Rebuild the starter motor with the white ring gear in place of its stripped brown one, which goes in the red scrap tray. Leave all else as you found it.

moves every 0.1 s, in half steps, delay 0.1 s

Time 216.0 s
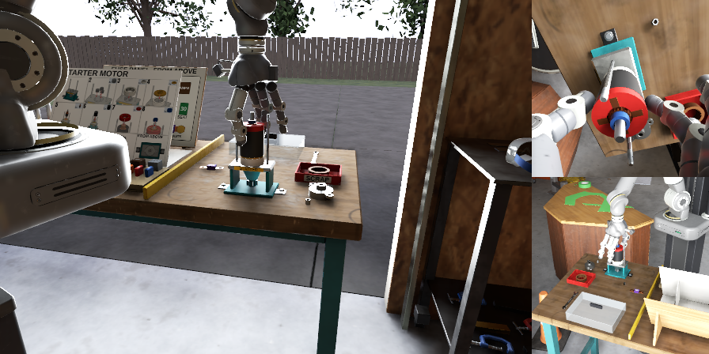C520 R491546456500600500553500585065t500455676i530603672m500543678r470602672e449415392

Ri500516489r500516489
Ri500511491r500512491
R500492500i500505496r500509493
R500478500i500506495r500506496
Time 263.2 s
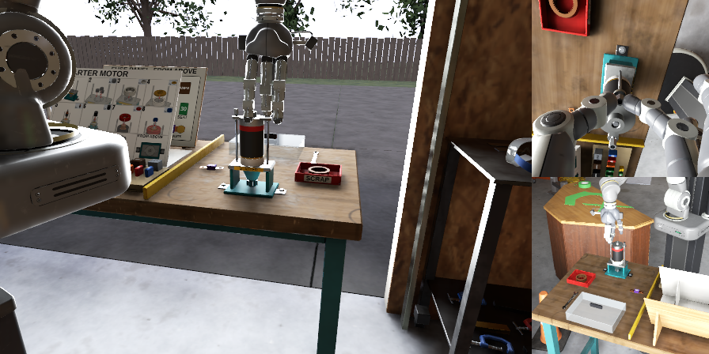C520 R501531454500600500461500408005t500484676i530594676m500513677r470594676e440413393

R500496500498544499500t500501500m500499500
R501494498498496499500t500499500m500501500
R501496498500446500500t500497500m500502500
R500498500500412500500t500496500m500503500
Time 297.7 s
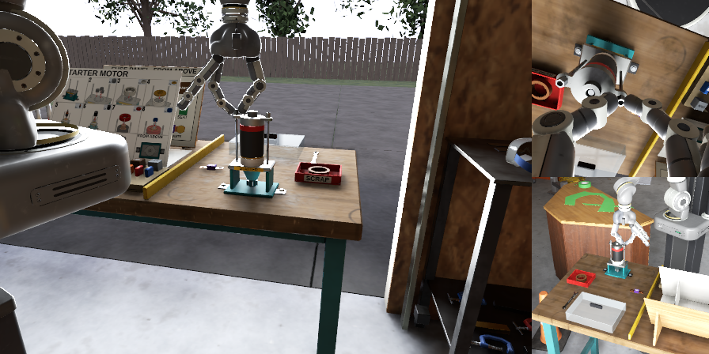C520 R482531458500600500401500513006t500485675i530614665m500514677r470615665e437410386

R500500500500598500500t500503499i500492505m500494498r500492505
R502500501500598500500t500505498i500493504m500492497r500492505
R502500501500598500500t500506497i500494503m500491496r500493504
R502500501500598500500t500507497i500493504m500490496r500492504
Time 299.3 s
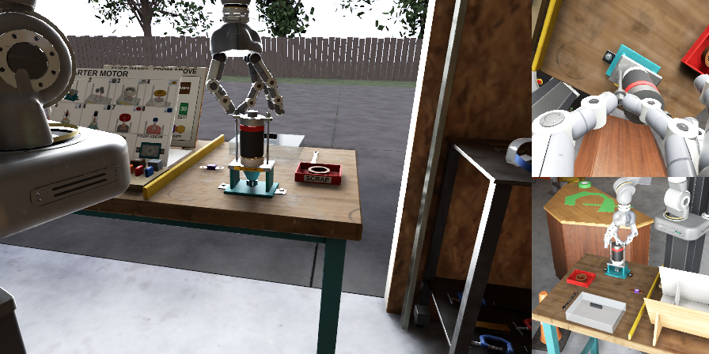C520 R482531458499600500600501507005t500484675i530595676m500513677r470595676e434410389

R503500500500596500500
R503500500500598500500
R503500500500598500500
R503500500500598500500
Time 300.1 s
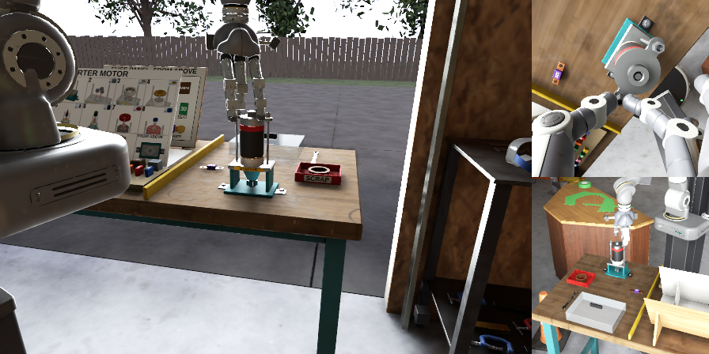C520 R482531458500600500503500400005t500484675i530595676m500513677r470595676e432410390

R503500500500594500500t500508497m500492497
R501498498500564500500t500503499m500496499
R501494498t500499500m500500499
R501494498500470500500t500498500m500501500
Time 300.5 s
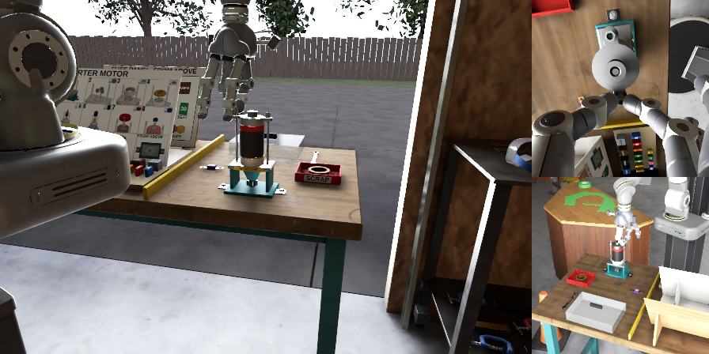C520 R482531458499600500457500410006t500484675i530595676m500514678r470595676e431410390

R501496498501424498500t500497500m500503500
R501500498500404500500t500497500m500502500
R500502500500402500500i500504498m500502500r500504498
R502500501500402500500i500509496r500509496
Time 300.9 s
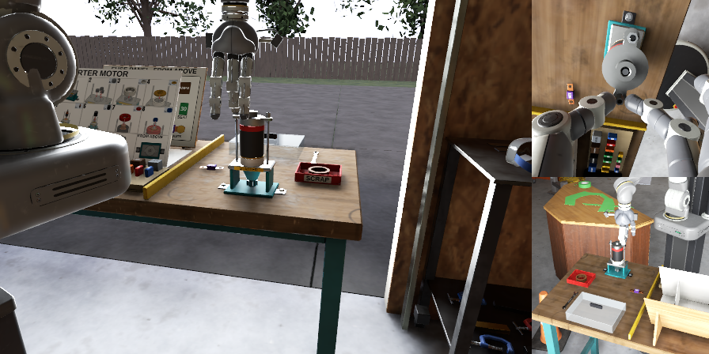C520 R482530457500600500512500401011t500481675i530595676m500516678r470595676e432410389

R500500500500402500500t500499500i500513493m500502500r500514492
R500500500500402500500t500499500i500518489r500516490
R500500500500402500500t500498500i500518488r500516489
R502500501500402500500i500515490r500514490
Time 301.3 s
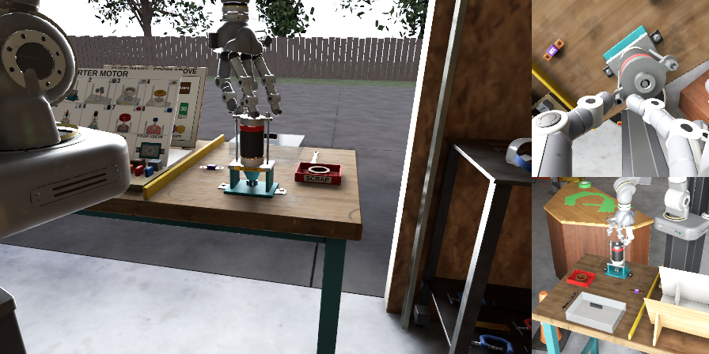C520 R483530458500600500577500436014t500480675i530611667m500518678r470610668e433410389

R502500501500402500500i500509493r500510492
R502500501500402500500m500502501r500506495
R502500501500402500500m500503502
R500500500500402500500m500503502
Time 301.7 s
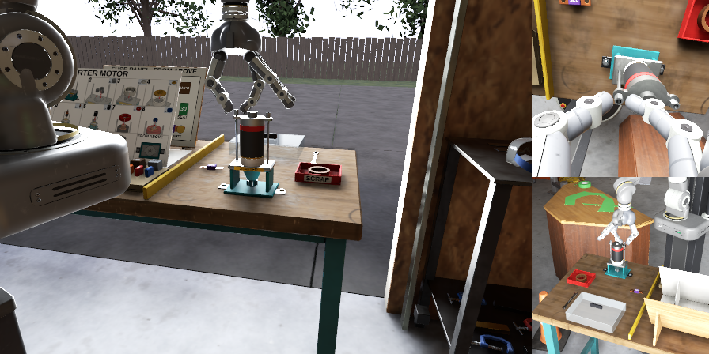C520 R483530458500600500599500516016t500479675i530619662m500518678r470623658e433410389

R500500500500402500500i500502498m500502501
R500500500499402502500r500501499
R499500502499402502500m500500499
R500500500500402500500r500501499
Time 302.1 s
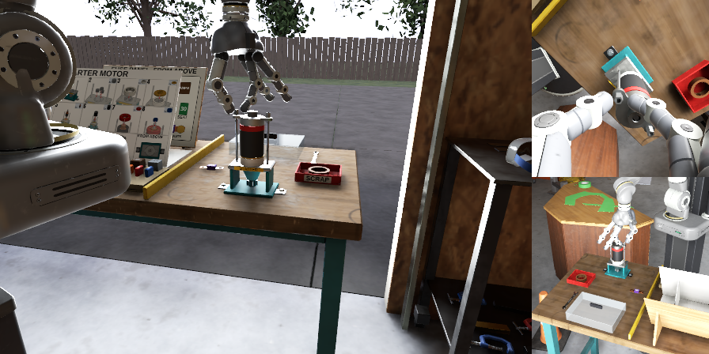C520 R483530458500600500568500574017t500479675i530617664m500520679r470624658e434410388

R498500499500402500500
R498500499500404500500
R500500500500404500500
R500500500500402500500e509500492
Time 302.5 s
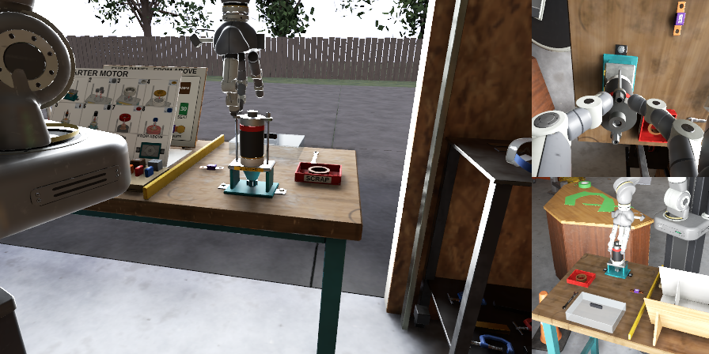C520 R482530458500600500499500600017t500479675i530616664m500519678r470624657e435410388

R498500499500402500500
R501500498500402500500
R499500502500402500500
R500500500500404500500
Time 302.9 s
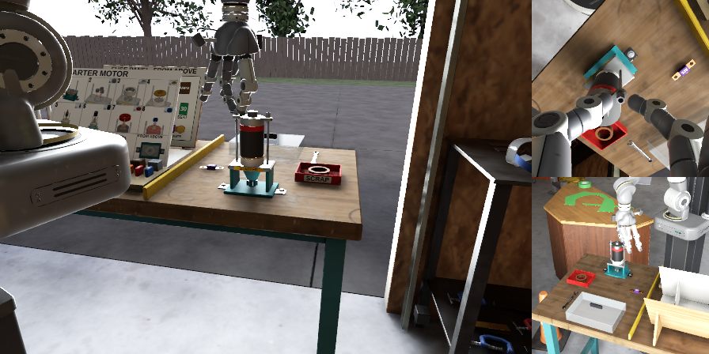C520 R482530458500600500424500565017t500479675i530616664m500519678r470624657e436410387

R500500500500402500500t500504500i500508493m500496500
R504502501500402500500t500503501
R504504501500416500500t500502501m500496500
R503504500500452500500t500498501m500499500
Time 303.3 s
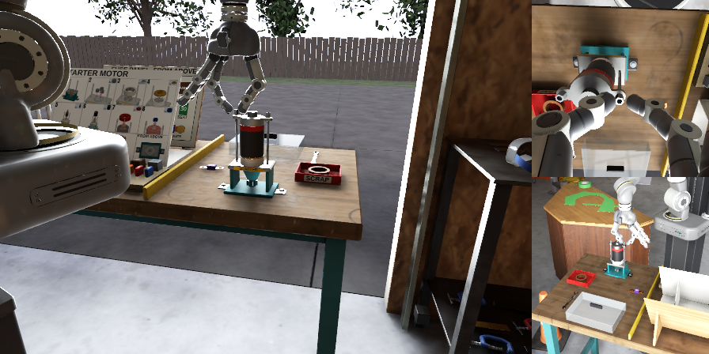C520 R482530458500600500400500499008t500484675i530620661m500516678r470624657e437410386

Rt500500499i500503497m500495498r500498502
R500502500t500504498i500499501m500490496r500495505
Rt500506497i500495504m500487494r500493506
Rt500503499i500493506m500492497r500492506
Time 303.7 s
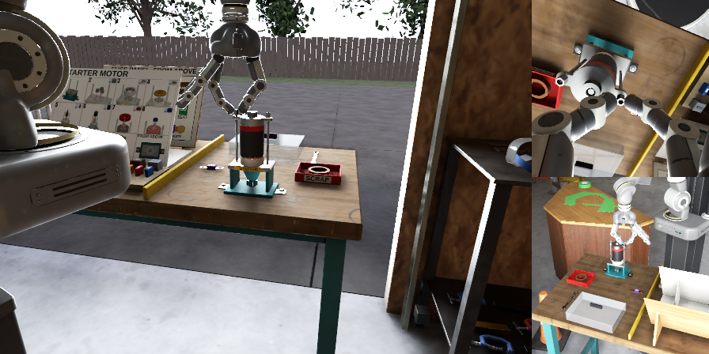C520 R482531458500600500400500492006t500484674i530619662m500514677r470622659e437411386

R500500500500512500500t500501500i500493505m500497499r500492506
R500500500500550500500r500492506
R500500500500584500500t500502500m500495499r500492505
R502500501500596500500t500503499i500501499m500493498r500492505
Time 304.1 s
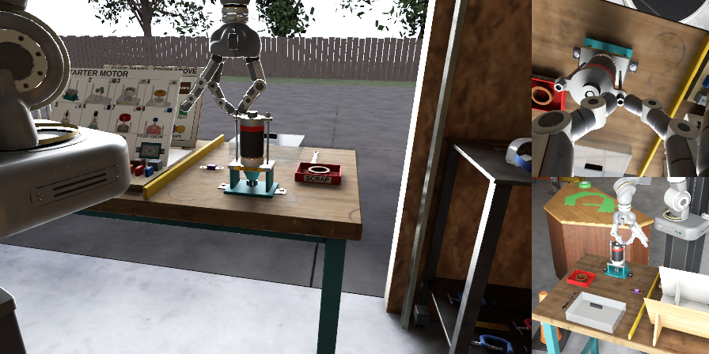C520 R482531458500600500404500527006t500484674i530607671m500514677r470610668e437410387

R502500501500600500500t500504499i500502499m500492497r500492505
R502500501500600500500t500506498m500490496r500492505
R502500501500598500500i500502498m500489496r500492504
R502500501500598500500t500507497m500489495r500495502
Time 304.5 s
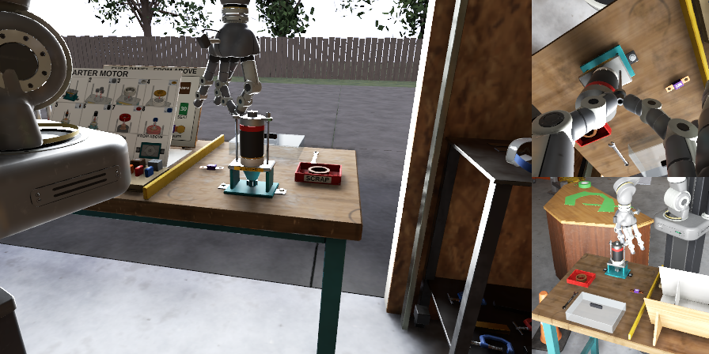C520 R482531458500600500449500586005t500484675i530607671m500513677r470601674e436410387

R502500501500598500500t500508497m500488495r500496501
R502500501500598500500r500496501
R502500501500598500500i500505497
R502500501500596500500
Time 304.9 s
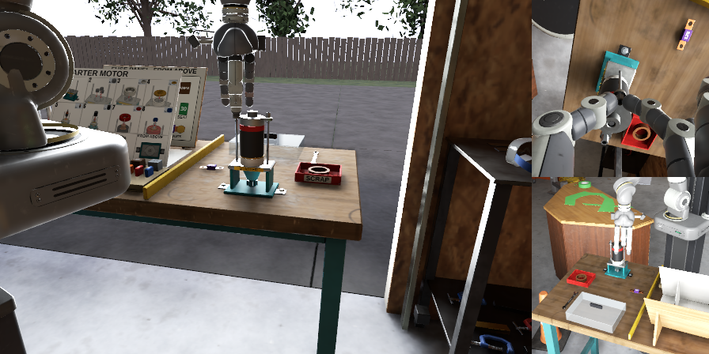C520 R482531458500600500514500599005t500484675i530602674m500513677r470595675e435410388

R502500501500596500500
R503500500500598500500
R503500500501598498500
R502500501501598498500
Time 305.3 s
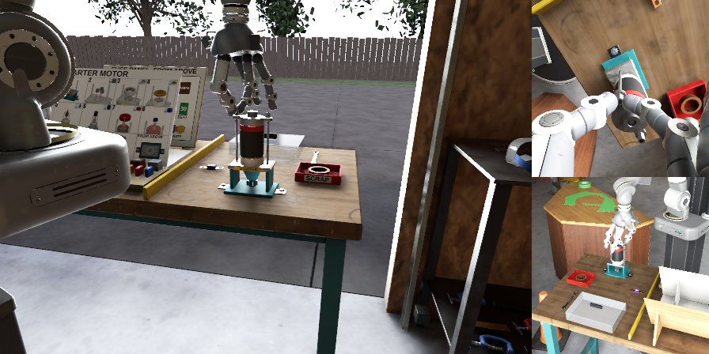C520 R482531458500600500583500555005t500484675i530607671m500512677r470594676e434410388

R503500500500598500500
R503500500500598500500
R503500500500598500500
R503500500500598500500
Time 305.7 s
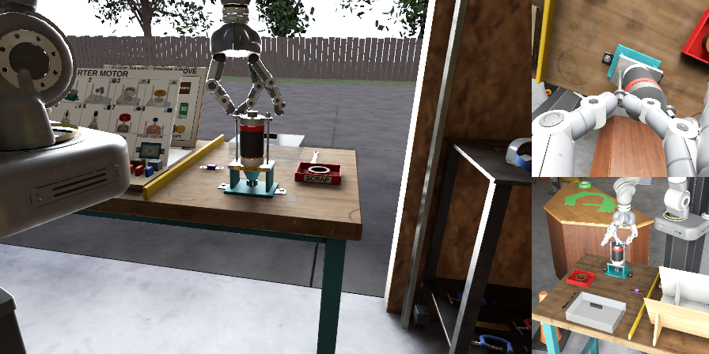C520 R482531458500600500598500482005t500484675i530608671m500512677r470594676e433410389

R503500500500598500500
R503500500500598500500
R501500498498598499500
R501500498498598499500
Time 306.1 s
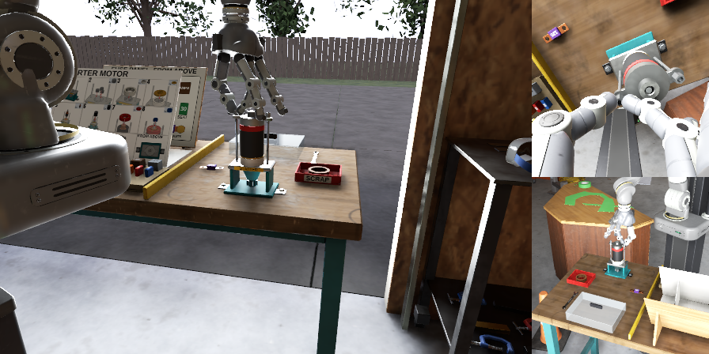C520 R482531457500600500559500420005t500484675i530608671m500512677r470594676e433410390

R503500500501598498500
R501500498501598498500
R501500498500598500500
R502500501500598500500m500490496
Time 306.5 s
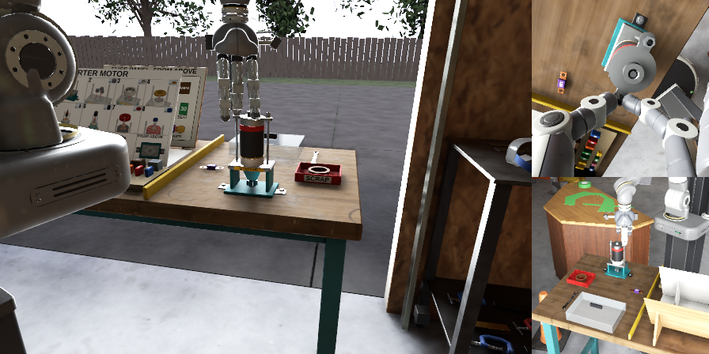C520 R482531457500600500497500400005t500484675i530608671m500512677r470594676e432410390

R502498501500572500500t500504499m500495499
R501494498500530500500t500499500m500499500
R501494498500480500500t500498500m500501499
R501498498498432499500t500496500m500502499
